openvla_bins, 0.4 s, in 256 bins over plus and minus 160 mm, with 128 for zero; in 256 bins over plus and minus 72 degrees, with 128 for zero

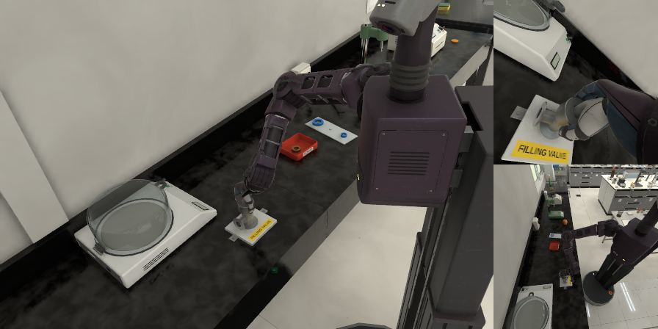R -4 130 1281, 10 79 60, -54 -47 70, 49, tips 15 8 105, 18 70 105, 3 70 106, -11 63 102, -23 64 91. Base. Camera 970, -10 -79 -60

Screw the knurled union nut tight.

128 128 128 121 75 88 197 127 122 128 128 134 128 128 134 128 128 138 128 128 138 127 128 128 128
